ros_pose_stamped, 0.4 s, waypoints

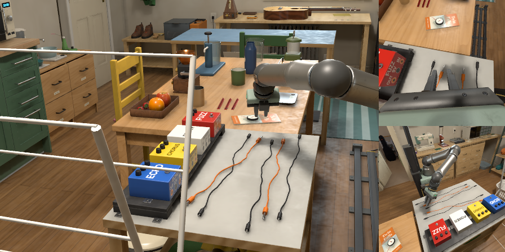R -144 -518 123, -57 -15 -80, -28 96 2, 24. Base. Camera 1487 -242 712, -88 -30 -36, -31 95 -4
pose: {position: {x: -0.1435, y: -0.5178, z: 0.1227}, orientation: {x: 0.140, y: -0.940, z: 0.034, w: 0.311}}
gripper: {position: 0.0235}
base: {forward: 0.0000, left: 0.0000, turn_left: 0.000}

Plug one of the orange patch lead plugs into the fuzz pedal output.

pose: {position: {x: -0.1448, y: -0.5289, z: 0.0607}, orientation: {x: -0.068, y: -0.930, z: -0.026, w: 0.360}}
